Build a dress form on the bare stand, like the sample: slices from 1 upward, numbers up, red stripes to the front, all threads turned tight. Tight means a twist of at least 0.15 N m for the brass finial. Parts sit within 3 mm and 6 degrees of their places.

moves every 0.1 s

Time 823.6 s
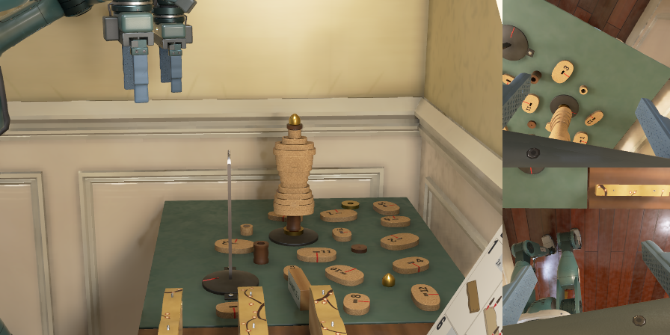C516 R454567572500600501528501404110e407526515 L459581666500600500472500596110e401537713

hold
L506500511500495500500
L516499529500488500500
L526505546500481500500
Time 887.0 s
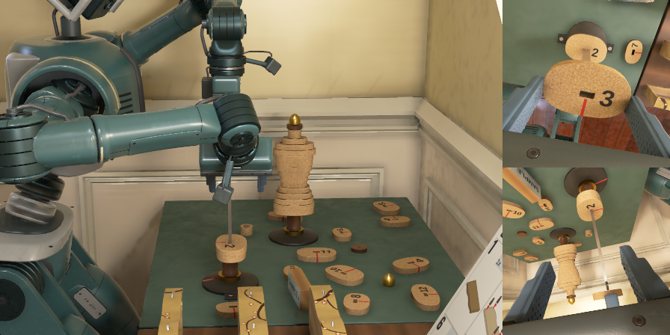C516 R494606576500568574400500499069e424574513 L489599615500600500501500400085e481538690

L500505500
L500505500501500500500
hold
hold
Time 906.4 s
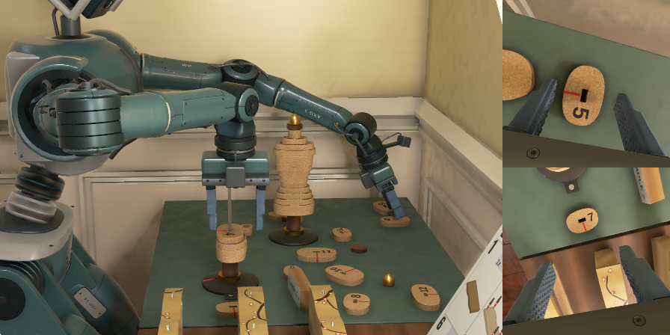C516 R494626579500600505600500501068e447566518 L584660700542591504510500400061e492587718

R502497485494500500500
hold
hold
hold
L500507500
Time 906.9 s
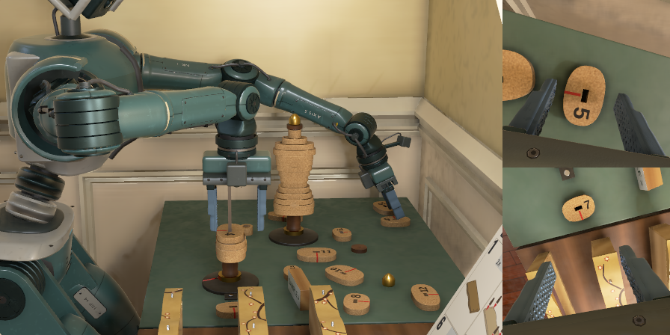C516 R494625576500600502600500501068e446566518 L584660701542591504510500400061e492587718

L500512500500499499500
L500514499
L500510500
hold
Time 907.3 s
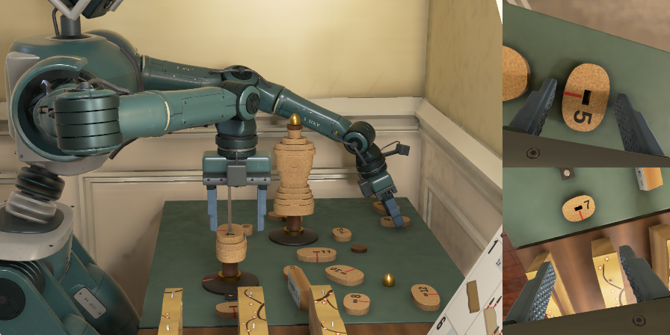C516 R494625576500600502600500501068e447566518 L584665701542590504510500401061e492590716

hold
hold
L500500500500500500480
hold
hold
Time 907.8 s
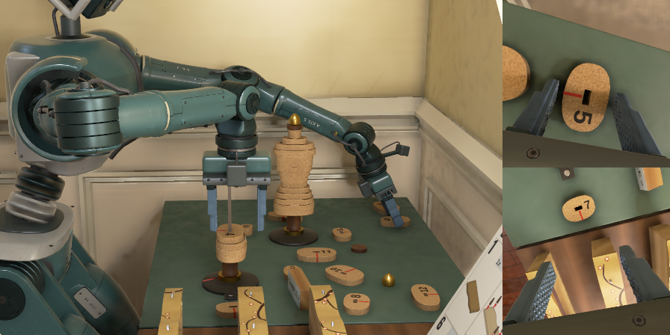C516 R494625576500600502600500501068e447566518 L584665701543590504510500401052e492591716

hold
hold
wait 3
L500492499
L499482497e503483505
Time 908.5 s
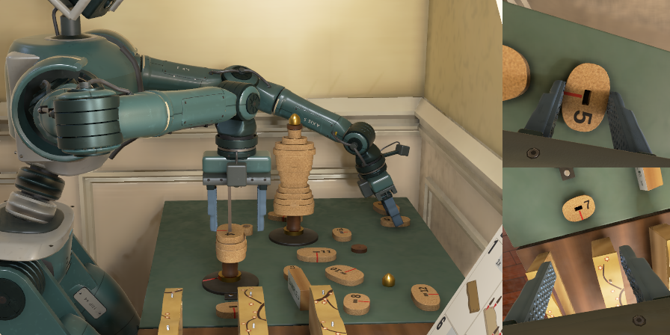C516 R494626576500600502600500501068e447566518 L584665700543590504510500401044e492590716

L496465487500500501500
R500500500 L490453475500500502500
L483448464500500503500
L477451459500500503500
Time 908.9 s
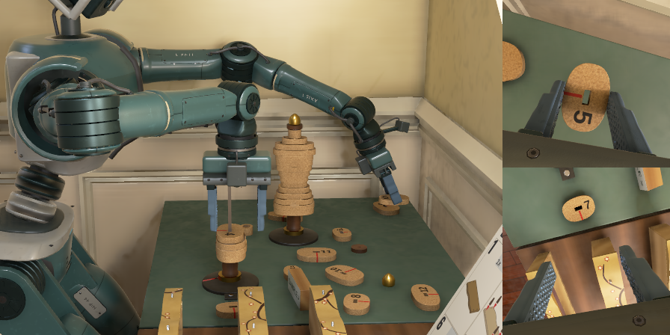C516 R494625576500600502600500501068e447566518 L580647691541591505510500401044e492575719

L471455456500500503500
L466459455499500504500
L460466454499501504500
L455472454500501503500e493467491
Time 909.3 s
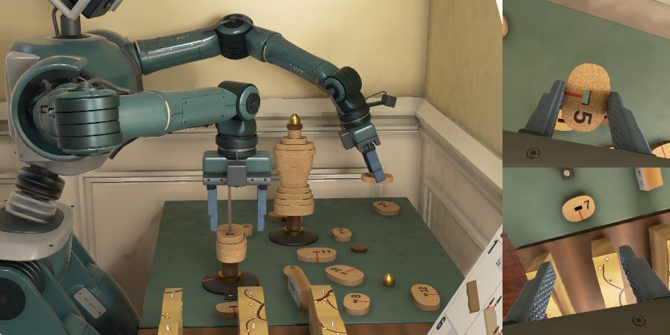C516 R494625576499600502600501501068e447566518 L566630673537593504510500401044e490560718

L450481457500500502500
L446488461500500502500
L444498466
L444505470
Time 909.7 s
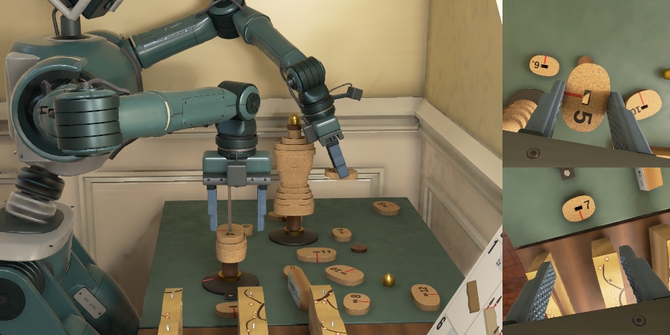C516 R494625576499600502600501501068e447566518 L547624658536593504510501400044e487549715

L443514475499500499500
L442521480500500498500e496487487
L444530487500500497500e498492483
R500500500 L447537492500500497500
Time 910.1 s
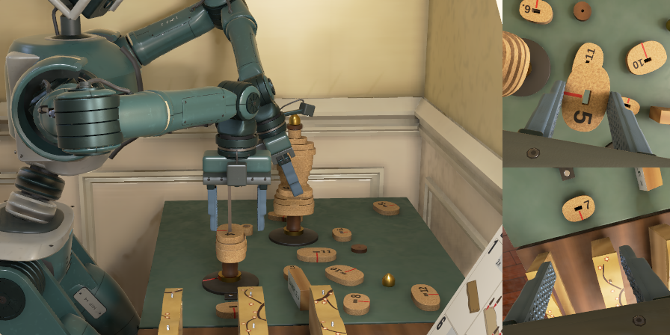C516 R494625576500600502600500501068e447566518 L521633649539592504510500400044e486544709

L454548498500500497500
L464555501500500497500
L478555502
L490548502500500499500
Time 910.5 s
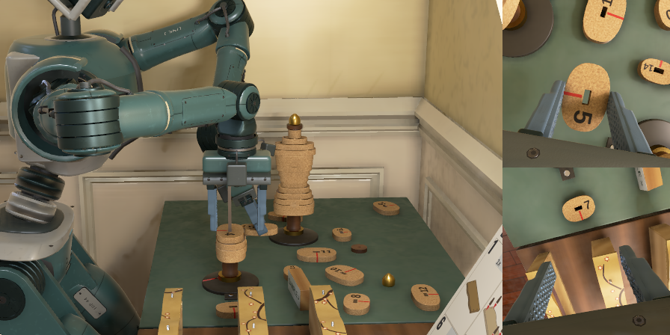C516 R494625576500600502600500501068e447566518 L506651648542590504509500400044e489553700

L498535501
L500522500e506525502
L500512500e504516505
L500507501500500500517e502508503
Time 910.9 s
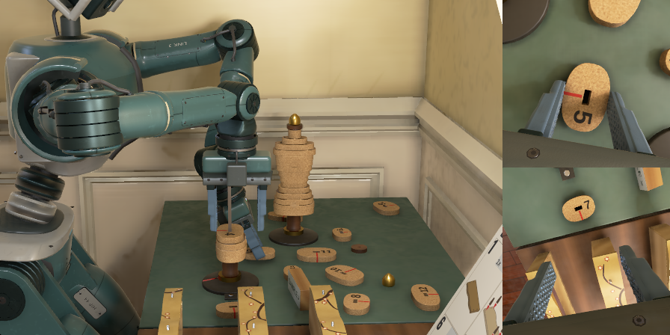C516 R494625576500600502600500501068e447566518 L505665648543590504509500400044e492564699

Le501503502
L500501500
hold
hold
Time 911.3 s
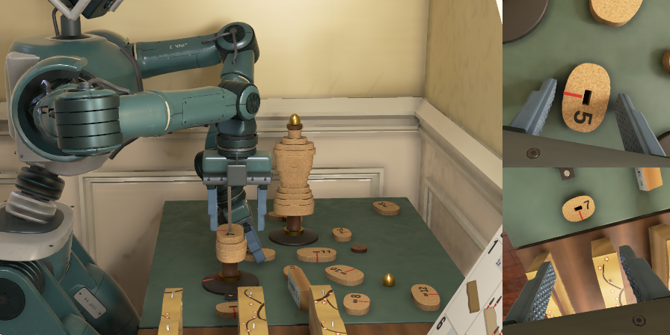C516 R494625576500600502600500501068e447566518 L505666649543590504509500400061e492565700

hold
L499491499500499500500
L501482498500498500500
L513473495499494502500
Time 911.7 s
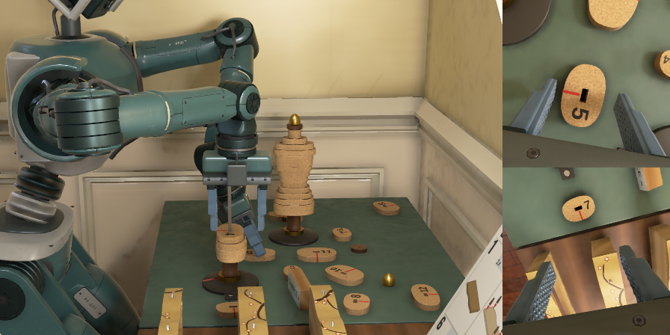C516 R494625576500600502600500501068e447566518 L505661648543590505511500401061e492562700

L528468492499489504500
L541464493499486506500
R502501503500498500500 L546465495498484508500
R509503516500491500500 L549466501497483509500
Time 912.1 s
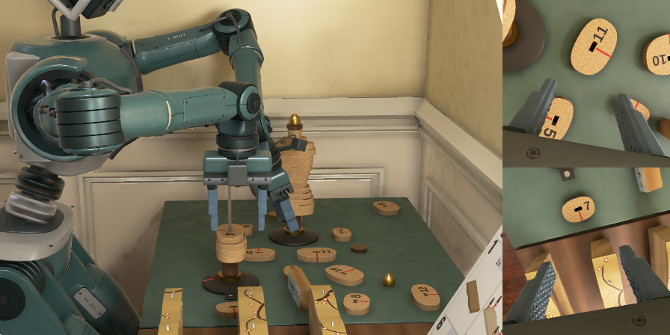C516 R494626577500600502600500502068e447566518 L519648646534594510529500404061e491558703

R518507532500483500494e537480521 L551468507497482509500
R524514546501476500500 L551472515496482509500
R526519553502471500500 L548475522495482509500
R524522555503468501500 L545477532494481508500
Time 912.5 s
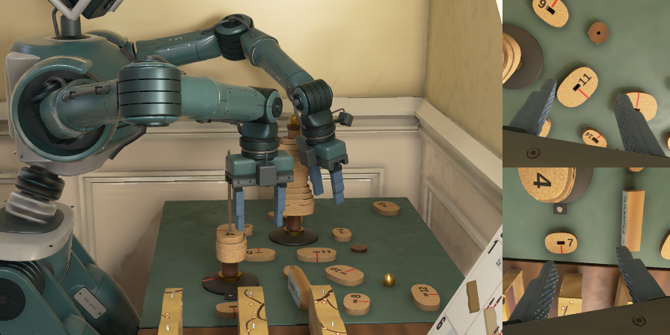C516 R505632596499600503592500538062e466559530 L542634652515598511555501417061e492560705

R522523554504466502500 L542480539493482508500
R518524553505465503500 L538484546493483507500
R513525552506464504500 L533487549494485506500
R507525551505464505500e532515544 L529489553495487505500
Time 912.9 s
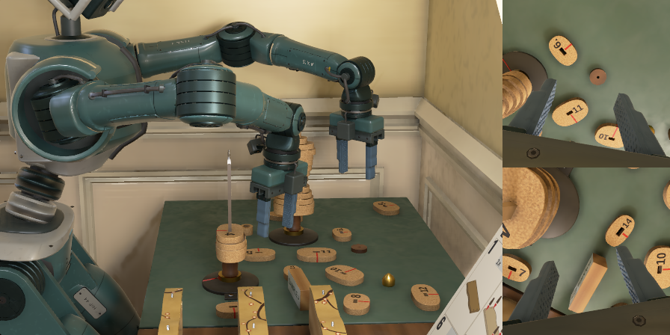C516 R511642618491599507562500578062e484563548 L557628672503600503573500432061e492565709

R502525550505463505500 L524491551496490504500
R494524550504463506500 L518493541497494502500
R487524549503463507500 L512495527499498501500
R484524547502466507500 L506497513
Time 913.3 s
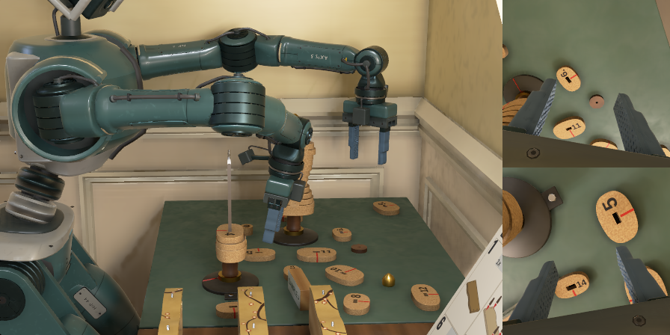C516 R509652639479598504514499599062e495572568 L564625687499600500578500437061e493568711

R483525543501471506500 L502498504
R488523529501482504500
R494518514501493502500
R499510504
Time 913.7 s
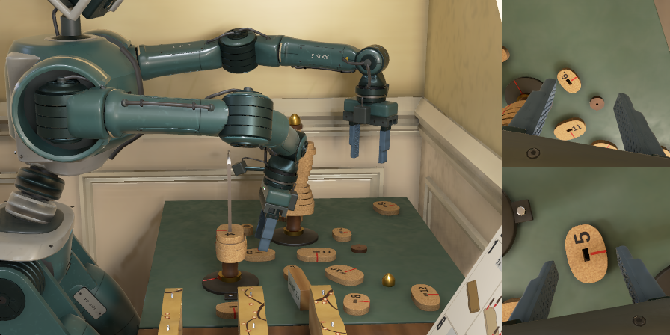C516 R504661649473596500492498600062e498580583 L564625687500600500578500437061e493569710

hold
hold
hold
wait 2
R500507499
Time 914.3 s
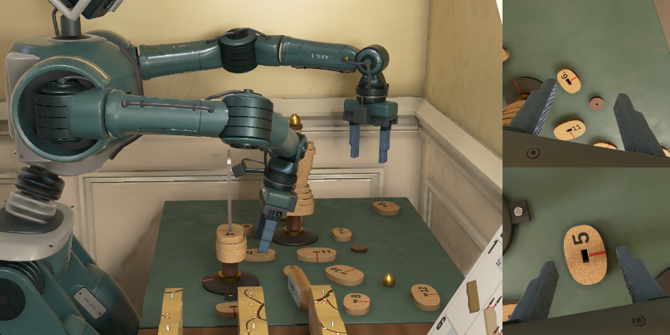C516 R504661649473596500493498600062e498580583 L564625687500600500578500437061e493568710

R500513499
R500514500
R501510500
R500506500
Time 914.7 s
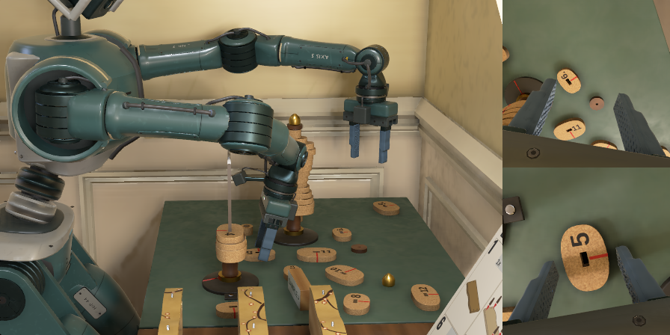C516 R504665649473596500493498600062e498583584 L564625687500600500578500437061e493568710

hold
hold
R500500500499500500481
hold
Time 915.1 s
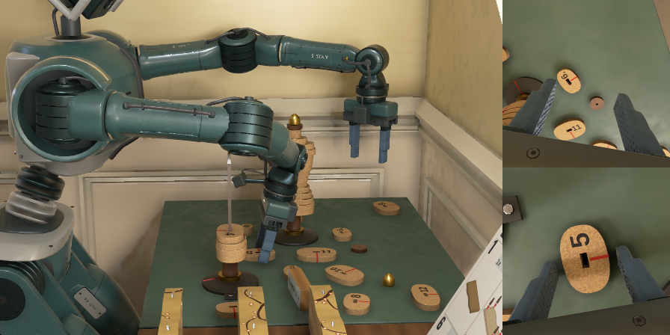C516 R504666649473596500493498600060e498584584 L564625687500600500578500437061e493568710

hold
hold
hold
hold
R500493500
